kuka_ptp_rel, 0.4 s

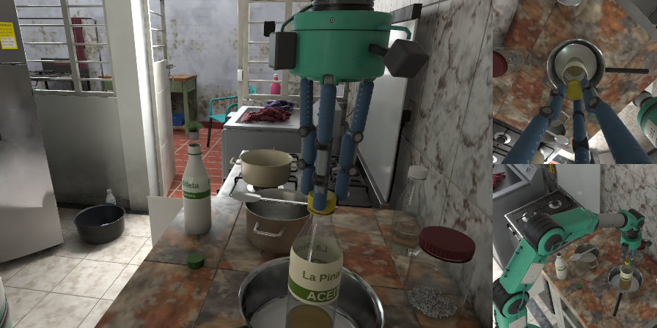R joints 43 10 24 87 0 59 -166, 542 -470 252, 0 0 -100, -83 -55 0, 32. Torso joints 151. Camera 244 -719 423, 55 76 -34, 81 -58 1

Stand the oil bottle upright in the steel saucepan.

PTP_REL {A1 0.00, A2 -0.01, A3 0.05, A4 0.05, A5 0.00, A6 -0.08, A7 0.00}
GRIP(57.3)
